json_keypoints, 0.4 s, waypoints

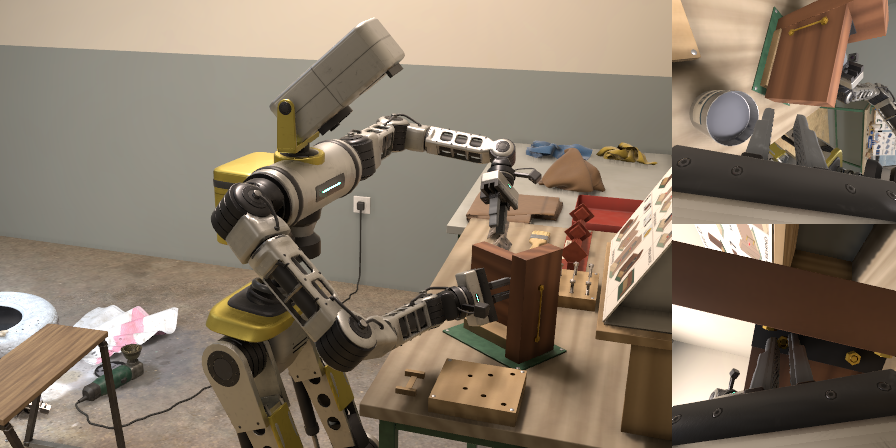R 454 180 966, 64 76 12, 39 -19 -90, 12. L 336 405 1007, 21 -74 -64, -29 -67 68, 24. Base. Camera 880 -1400 1667, -45 83 -33, 88 47 0
{"right": {"points": [377.1, 88.8, 952.2, 448.0, 182.7, 980.7, 460.3, 176.7, 951.9]}, "left": {"points": [311.0, 494.4, 1083.6, 329.8, 390.7, 1022.1, 342.4, 420.2, 991.9]}, "base": [0.0, 0.0, 0.000]}

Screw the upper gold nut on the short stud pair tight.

{"right": {"points": [375.6, 89.5, 978.2, 457.9, 177.8, 981.3, 450.4, 181.5, 955.3]}, "left": {"points": [311.1, 494.6, 1082.3, 329.8, 390.9, 1020.8, 342.4, 420.4, 990.6]}}
